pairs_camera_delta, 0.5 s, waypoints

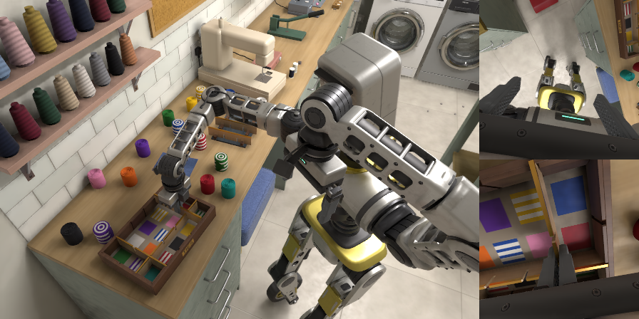R -210 168 1146, -1 71 71, 49 -61 62, 3. L 128 68 653, -1 70 71, -48 -63 61, 110. Base. Camera 993, 1 -70 -71

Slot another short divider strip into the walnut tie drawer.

R: position x=+0 y=+9 z=+9 rotation rx=+0.0 ry=-0.1 rz=+0.0 grip=-3 | L: position x=+0 y=+0 z=+0 | base forward=+0 left=+0 turn_left=+0.0
